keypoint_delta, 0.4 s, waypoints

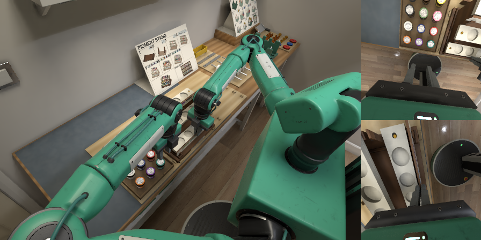R 139 751 609, 0 100 0, 77 0 -64, 4. L -8 614 401, 0 100 0, 64 0 77, 30. Camera 832, 6 74 67, 100 -8 0

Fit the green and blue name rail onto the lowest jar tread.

R500501500492500506508500494 L500500500500500500500500500
